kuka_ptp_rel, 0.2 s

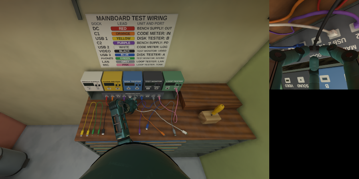R joints -17 12 99 -38 -101 -1, 575 2 81, 82 -30 -48, 56 50 66, 16, tips 0 -18 152, 17 10 152, -10 5 150. Torso joints 722. Base. Head 0 50. Camera 107 0 763, 64 0 -77, 0 -100 0

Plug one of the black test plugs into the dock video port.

PTP_REL {A1 3.83, A2 -1.09, A3 1.14, A4 -0.25, A5 5.41, A6 -17.17}
GRIP(0.0)
